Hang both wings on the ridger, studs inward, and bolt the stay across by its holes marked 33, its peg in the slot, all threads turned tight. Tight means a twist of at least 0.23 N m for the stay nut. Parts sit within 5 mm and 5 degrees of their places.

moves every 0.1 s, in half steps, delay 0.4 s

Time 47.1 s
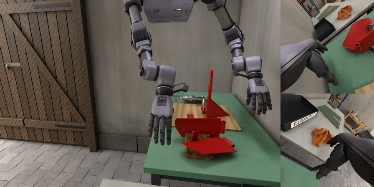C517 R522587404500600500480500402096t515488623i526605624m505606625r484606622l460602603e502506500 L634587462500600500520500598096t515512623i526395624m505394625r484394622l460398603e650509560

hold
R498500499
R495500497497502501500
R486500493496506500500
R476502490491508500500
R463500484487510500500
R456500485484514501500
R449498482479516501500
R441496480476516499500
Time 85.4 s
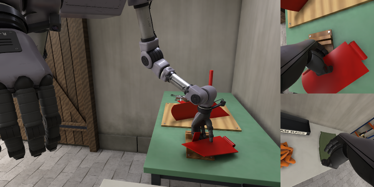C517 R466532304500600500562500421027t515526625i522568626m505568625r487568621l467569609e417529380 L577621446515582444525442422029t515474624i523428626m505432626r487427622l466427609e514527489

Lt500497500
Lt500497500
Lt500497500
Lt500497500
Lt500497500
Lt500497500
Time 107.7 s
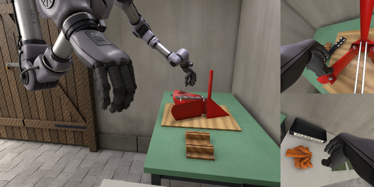C517 R486532336500600500580500440027t515526625i522568626m505568625r487568621l467569609e419529397 L585585570487599497418488443036t515479625i523428625m505428626r487428622l466427609e501491573

B496534488
B495546484
B495554481
B494558480
B494560479
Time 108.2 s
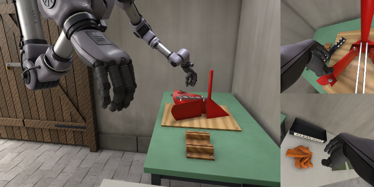C517 R487531340500600500579500439027t515526625i522568626m505568625r487568621l467569609e422529404 L588585572487599497418488445036t515479625i523428625m505428626r487428622l466427609e507491578

B494557480
B495552481
B496543485
B497531489
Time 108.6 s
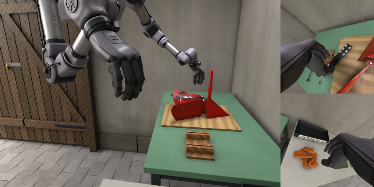C517 R492532358500600500576500434027t515526625i522568626m505568625r487568621l467569609e431529426 L608585584487599498415488450036t515479625i523428625m505428626r487428622l466427609e527491595

B498518493
hold
hold
hold
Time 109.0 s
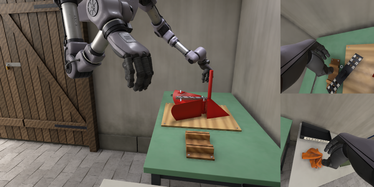C517 R498532374500600500572500431027t515526625i522568626m505568625r487568621l467569609e440529443 L625585593487599499412488454036t515479625i523428625m505428626r487428622l466427609e543491607

hold
hold
hold
L496508500500498500500
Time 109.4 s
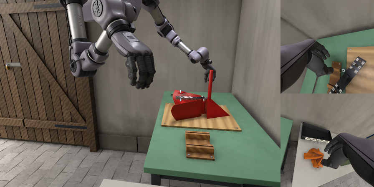C517 R498532375499600500571500430027t515526625i522568626m505568625r487568621l467569609e440529444 L627585594487599498412487455036t515479625i523428625m505428626r487428622l466427609e545491608

L487518498501494498500
L476534495500486496500
L467548495501482494500
L458564495503476490500
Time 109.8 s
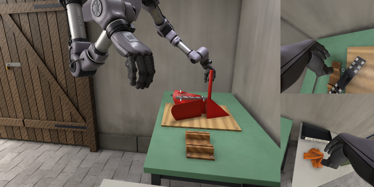C517 R498532375500600500571500430027t515526625i522568626m505568625r487568621l467569609e440529444 L627585594487599499412488455036t515479625i523428625m505428626r487428622l466427609e545491607

L452572494503472490500
L452568493503474490500
L462556495502480492500
L475538497501486494500
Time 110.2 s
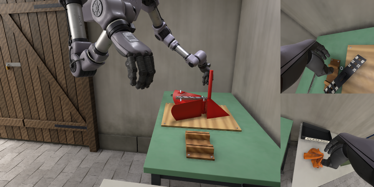C517 R498532375500600500571500430027t515526625i522568626m505568625r487568621l467569609e440529444 L623592593490599498416490447036t515479625i523428625m505428626r487428622l466427609e539498604

L486522498500490496500
L494510499
hold
hold
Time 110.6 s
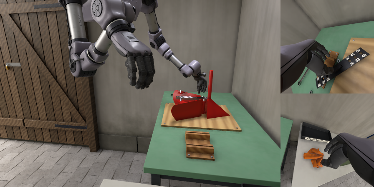C517 R498532375499600500571500430027t515526625i522568626m505568625r487568621l467569609e440529444 L613606592497600498427497432036t515479625i523428625m505428626r487428622l466427609e530511594

hold
hold
L500506500
L500514500
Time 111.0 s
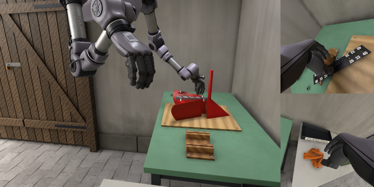C517 R498532375500600500571500430027t515526625i522568626m505568625r487568621l467569609e440529444 L611609592499600498430498429036t515479625i523428625m505428626r487428622l466427609e528514592

L500524500
L500532500503500499500
L498536499
L499532497
L500528500
L501524503
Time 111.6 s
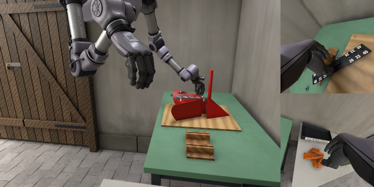C517 R498532375500600500571500430027t515526625i522568626m505568625r487568621l467569609e440529444 L611612592499600498429498429036t515479625i523428625m505428626r487428622l466427609e529515589

L500518500
L498510499
hold
hold
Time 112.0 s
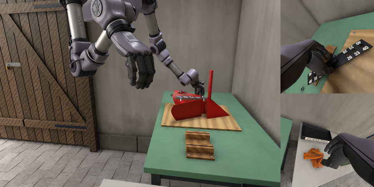C517 R498532375500600500571500430027t515526625i522568626m505568625r487568621l467569609e440529444 L611620592499600499430499429036t515479625i523428625m505428626r487428622l466427609e531520580

L503500499
hold
hold
Lt500497500i500502500m500502500r500502500l500502500
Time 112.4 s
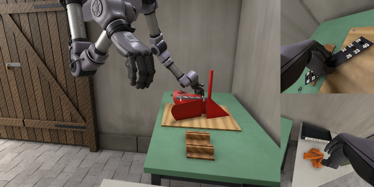C517 R498532375500600500571500430027t515526625i522568626m505568625r487568621l467569609e440529444 L611622592499600499430499429036t515479625i523428625m505428626r487428622l466427609e532520579

Lt500494500i500505500m500505500r500505500l501505500
Lt500494500m500505500
Lt500495500i500505500m500506500r500505500l501505500
Lt500495500i500505500m500506500r500505500l501505500
Lt500495500i500505500m500506500r500505500l501505500
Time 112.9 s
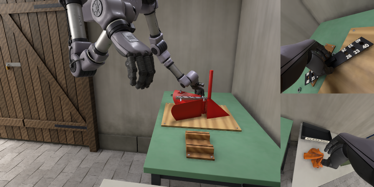C517 R498532375500600500571500430027t515526625i522568626m505568625r487568621l467569609e440529444 L611622592499600499430499429033t515478625i523429625m505429626r487429622l467428609e532520579

Lt500495500i500505500m500506500r500505500l501505500
Lt500495500i500505500m500506500r500505500l501505500
Lt500495500i500505500m500506500r500505500l501505500
Lt500500499i499505500m500506500r500505500l501505500
